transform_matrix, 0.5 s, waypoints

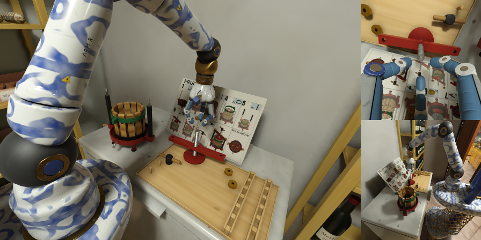R 516 -81 196, 0 0 -100, 24 97 0, 36, tips 0 -26 146, 22 13 146, -23 13 146. Base. Camera 9 -330 514, 72 48 -50, 58 -81 5
matrix: -0.970 0.242 -0.002 0.516 0.242 0.970 0.004 -0.081 0.003 0.004 -1.000 0.196; gripper: 0.036; thumb: 0.000 -0.026 0.146; index: 0.022 0.013 0.146; middle: -0.023 0.013 0.146
base: 0.000 0.000 0.000

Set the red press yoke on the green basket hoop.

matrix: -0.970 0.244 0.002 0.516 0.244 0.970 -0.001 -0.080 -0.002 0.000 -1.000 0.163; thumb: 0.000 -0.025 0.146
